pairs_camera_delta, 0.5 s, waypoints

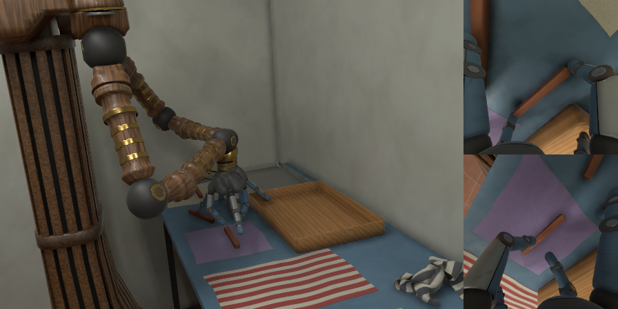R -6 225 1649, 8 96 26, 97 -14 21, 34, tips 0 -27 179, 146 0 157, 0 27 179, -146 0 158. L 7 212 1917, 8 96 26, -20 -24 95, 158, tips 0 85 182, 144 0 159, 0 -93 181, -146 0 157. Base. Camera 725, -8 -96 -26

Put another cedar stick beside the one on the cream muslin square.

R: position x=+0 y=+0 z=+0 grip=-1 thumb thumb_x=+0 thumb_y=+0 thumb_z=+0 index index_x=+0 index_y=+0 index_z=+0 middle middle_x=+0 middle_y=+0 middle_z=+0 ring ring_x=+1 ring_y=+0 ring_z=+1 | L: position x=-2 y=-17 z=-4 rotation rx=+0.1 ry=-0.1 rz=+0.0 grip=-16 thumb thumb_x=+0 thumb_y=-2 thumb_z=+0 index index_x=+3 index_y=+0 index_z=-2 middle middle_x=+0 middle_y=+4 middle_z=+1 ring ring_x=-2 ring_y=+0 ring_z=-2
